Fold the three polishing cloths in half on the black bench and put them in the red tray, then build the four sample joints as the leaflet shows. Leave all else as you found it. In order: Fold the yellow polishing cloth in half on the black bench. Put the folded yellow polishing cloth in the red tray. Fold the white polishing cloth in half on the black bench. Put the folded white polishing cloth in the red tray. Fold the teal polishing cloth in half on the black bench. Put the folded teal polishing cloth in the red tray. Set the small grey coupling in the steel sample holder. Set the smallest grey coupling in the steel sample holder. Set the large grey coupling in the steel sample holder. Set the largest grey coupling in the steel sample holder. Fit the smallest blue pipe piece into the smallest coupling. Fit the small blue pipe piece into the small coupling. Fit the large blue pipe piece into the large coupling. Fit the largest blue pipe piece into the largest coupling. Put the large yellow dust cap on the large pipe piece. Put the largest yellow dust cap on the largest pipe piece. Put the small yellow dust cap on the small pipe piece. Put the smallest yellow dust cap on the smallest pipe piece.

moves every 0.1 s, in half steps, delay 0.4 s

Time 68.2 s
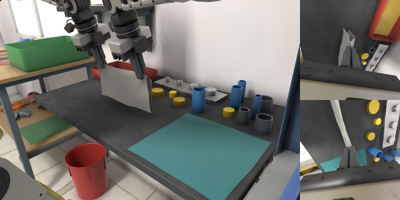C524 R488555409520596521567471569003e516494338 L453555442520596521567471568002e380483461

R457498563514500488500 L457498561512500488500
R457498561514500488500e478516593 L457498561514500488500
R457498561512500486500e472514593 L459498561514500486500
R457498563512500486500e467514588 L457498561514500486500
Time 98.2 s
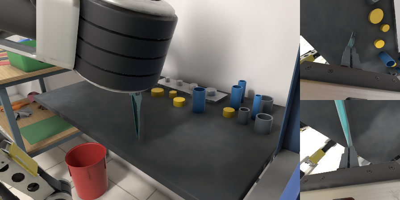C524 R485556377500600500600500506002e490512306 L482556425500600500600500506002e431476469

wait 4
B500500503
B500500512
B500500524
R500500502 L498500502 B500500536
B500500547
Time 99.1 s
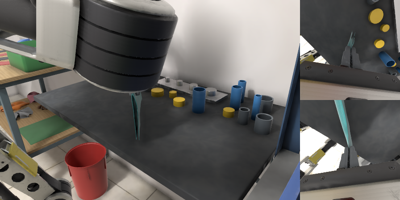C524 R485556377500600500600500507002e490512306 L482556425500600500600500506002e431476469

R498500502 B500500556
B500500564
B500500570
L498500500 B500500575
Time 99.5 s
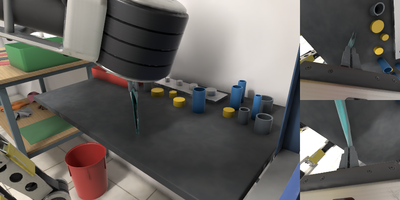C524 R483556385500600500599500515002e493512313 L476556432500600500599500515002e423476472

B500500578
B500500579
B500500577
B500500573
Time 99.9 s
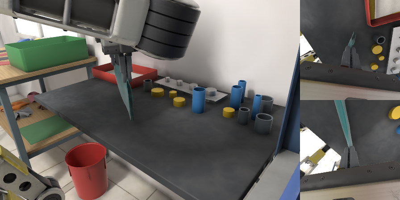C524 R477556404500600500594500534002e500512334 L461556449500600500594500534002e402476476

B500500568
B500500562
B500500554
B500500544
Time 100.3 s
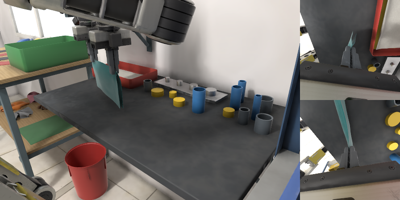C524 R464556423500600500584500555002e504512361 L438556463500600500584500555002e375476477

L502500500 B500500533
B500500521
R502500500 L502500500
L502500500
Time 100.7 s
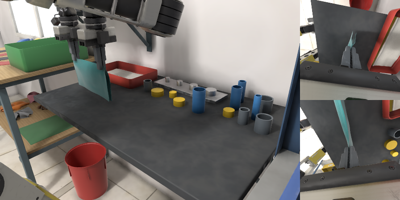C524 R452556436500600500573500569002e502512383 L419556471500600500573500569002e353476472

hold
hold
L500500500
hold
